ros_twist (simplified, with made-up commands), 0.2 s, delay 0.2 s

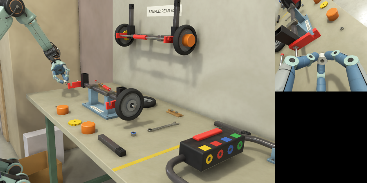R 406 -71 105, 0 -83 -56, -44 50 -75, 15, tips 0 -13 146, 15 8 146, -13 8 146. Base. Camera -109 -1444 422, 58 77 -25, 80 -60 2

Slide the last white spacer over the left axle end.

twist: {linear: {x: 0.094, y: 0.043, z: 0.029}, angular: {x: -0.72, y: 0.66, z: 0.26}}
gripper: {position: 0.000}
thumb: {thumb_x: 0.000, thumb_y: 0.000, thumb_z: 0.000}
index: {index_x: 0.000, index_y: 0.000, index_z: 0.000}
middle: {middle_x: 0.000, middle_y: 0.000, middle_z: 0.000}
cmd_vel: {linear: {x: 0.000, y: 0.000}, angular: {z: 0.00}}
